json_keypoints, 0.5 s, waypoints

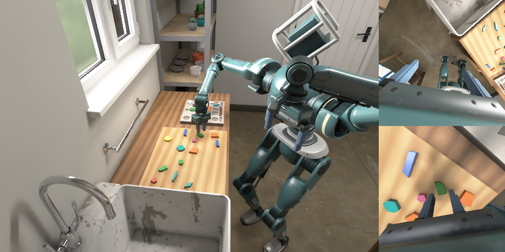R 331 -364 59, -1 0 -100, -98 -18 1, 35. L 381 239 451, 0 0 -100, 0 -100 0, 110. Base. Camera 867 614 887, -35 -74 -58, -90 44 -3
{"right": {"points": [331.9, -364.1, 179.1, 358.3, -359.2, 58.9, 304.3, -369.2, 59.2]}, "left": {"points": [380.7, 239.4, 571.3, 380.8, 174.4, 451.3, 380.7, 304.4, 451.3]}, "base": [0.0, 0.0, 0.000]}

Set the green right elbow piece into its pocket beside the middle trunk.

{"right": {"points": [333.7, -366.3, 148.7, 359.7, -361.1, 28.5, 305.9, -371.8, 28.9]}}
